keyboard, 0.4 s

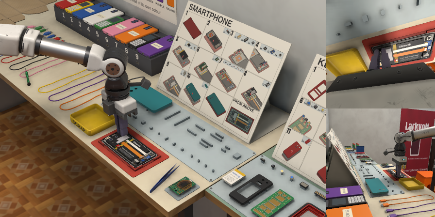R -162 925 1269, 0 100 0, 62 0 -79, 7. Camera 949, -3 56 83, 100 5 0

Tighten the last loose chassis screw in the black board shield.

> d1 r1 w1 k1 q49 z3
